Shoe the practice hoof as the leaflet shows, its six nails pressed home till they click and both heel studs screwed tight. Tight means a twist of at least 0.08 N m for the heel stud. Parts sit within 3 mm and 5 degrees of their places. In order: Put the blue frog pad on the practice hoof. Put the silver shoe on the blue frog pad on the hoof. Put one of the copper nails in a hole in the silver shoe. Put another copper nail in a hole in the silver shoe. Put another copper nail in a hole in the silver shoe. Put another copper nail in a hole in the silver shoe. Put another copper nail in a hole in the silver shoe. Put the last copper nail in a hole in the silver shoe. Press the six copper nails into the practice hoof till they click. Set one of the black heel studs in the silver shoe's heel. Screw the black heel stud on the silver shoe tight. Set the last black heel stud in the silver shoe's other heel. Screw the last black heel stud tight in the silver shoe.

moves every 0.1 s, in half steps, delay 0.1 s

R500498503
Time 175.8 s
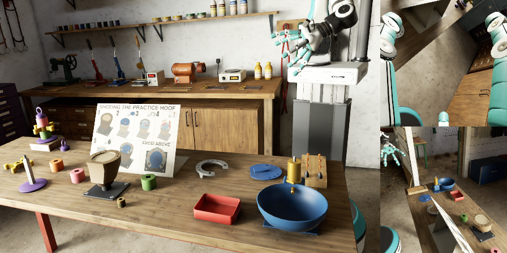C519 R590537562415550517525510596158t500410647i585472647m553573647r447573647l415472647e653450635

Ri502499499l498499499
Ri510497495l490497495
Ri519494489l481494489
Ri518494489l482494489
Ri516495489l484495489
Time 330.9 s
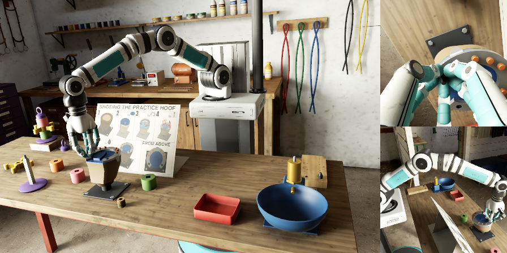C519 R394604508501600500598499481012t500486647i513496647m508511646r493512647l486496647e468512571

R501498502501604502500
R501498502501604502500
R501498502500606500500
R501498502500606500500
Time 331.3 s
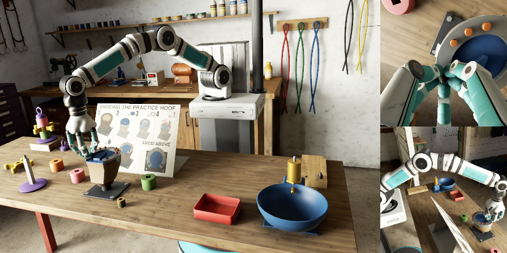C519 R394604508500600500556500417012t500486646i513496647m508511646r493512647l486496647e469511571

R501498502500604500500
R501498502500604500500
R501498502500606500500m492492494r506487493
R501498502500606500500
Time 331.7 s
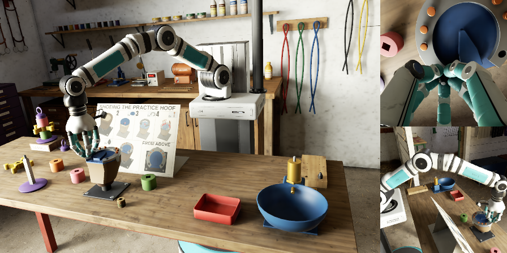C519 R394604508500600500480500402012t500486646i513496647m508511646r493512647l486496647e469511571

R501498502500606500500
R501498502500606500500
R501498502500604500500
R501498502500604500500
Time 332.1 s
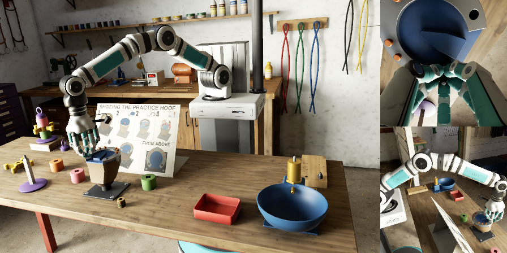C519 R394604508500600500416500446012t500486646i513496646m508511646r492512647l486495647e469511571

R501498502500606500500
R501498502500606500500r505487492
R502498503500604500500
R502498503500604500500
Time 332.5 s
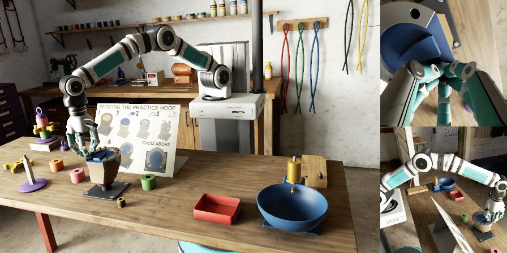C519 R394604508500600500402500522012t500486646i513496646m508511646r492512647l486495647e468512571

R501498502500606500500
R501498502500606500500
R502498503500606503500
R504498502501606502500
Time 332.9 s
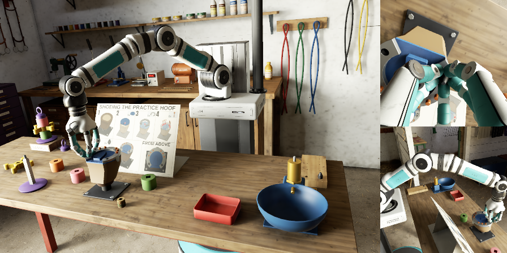C519 R394604508500600500447500585012t500486646i513496646m508511646r492512647l486495647e468512571

R503498500500604500500
R501498502500604500500
R501498502500606500500
R501498502500602500500
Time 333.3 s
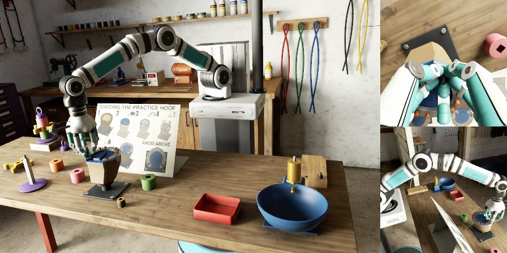C519 R394604508500600500523500597012t500486646i513496646m508511646r492512647l486495647e468512571

R501498502500570500500
R503498500501528502500
hold
hold
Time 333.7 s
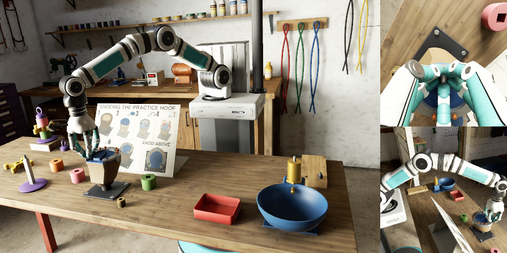C519 R394604508500600501560499580012t500486646i513496646m508511646r492512647l486495647e468512571

Rt500507496i490503494m494493495r505488494l512503494
Rt500503499i496501498m497497498r502495498l505501498
Rt500499500i501500500m500501500r500501500l499500500
R501498502500498500500
Rm500501500r499500500
R502498503500492500500t500499500i501500500m500501500r499500500l499500500
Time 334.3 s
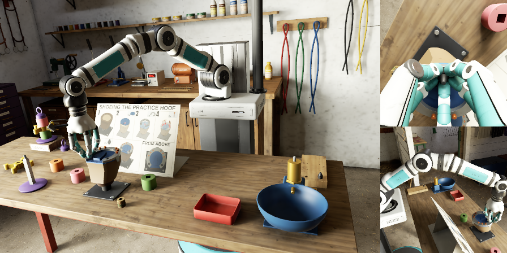C519 R394604508500600501559499581015t500484647i514496647m509513647r491513647l484495647e469512571

R502498503500454500500t500498500i502499500m501502500r498501500l498499500
R501498502499416498500t500495499i504498499m503503499r497504499l496498499
R501498502499400498500m502502499r498503499l497499499
R501498502499396498500t500498500i502499500m501501500
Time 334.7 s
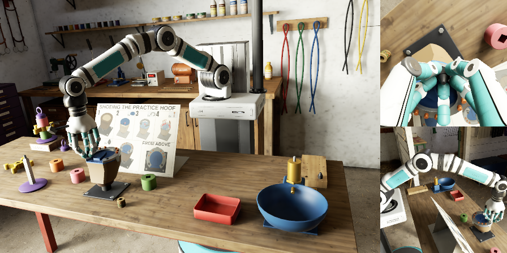C519 R394604508501600501521499598021t500481646i517495646m510514646r489515647l482494647e468512571

R501498502500394500500i502500500r499501500
R501498502500394500500m501501500
R503498500499396498500i501500500m501501500
R501498502499396498500
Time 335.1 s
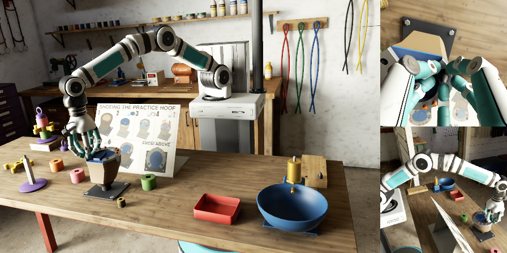C519 R394604508501600501445499583023t500480647i519494646m511515646r488516647l481494647e468512571

R501498502499394498500
R501496502500394500500m500500501
R501498502500396500500
R501498502500396500500
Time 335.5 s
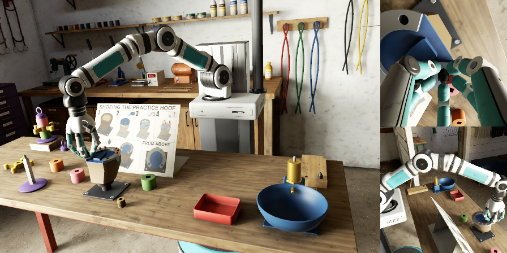C519 R394604508500600501402500519024t500480647i519494646m512516647r488516647l481494647e468512571

R502498503499394498500
R504496502499394498500
R501498502500396500500
R501498502500396500500
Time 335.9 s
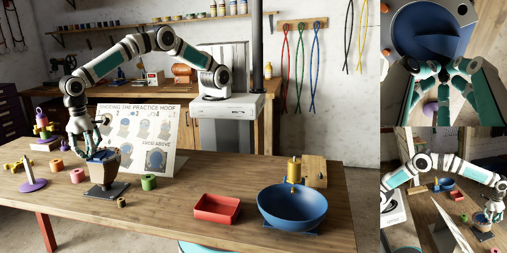C519 R394604508500600501417501444024t500480647i519494646m511516647r488516647l481494647e468512571

R501498502502394499500
R501498502502394499500
R503498500500396500500
R501498502499396498500
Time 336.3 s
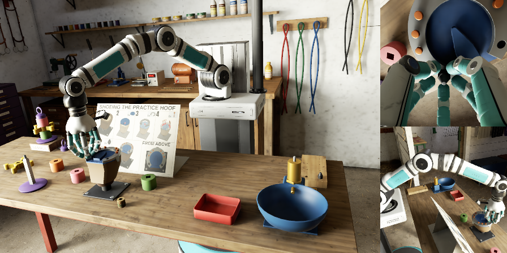C519 R394604508500600502482502402024t500480647i519494646m511516647r488516647l481494647e468512570

R501498502499396498500
R501498502500396500500
R501496502500394500500
R502498503500394500500
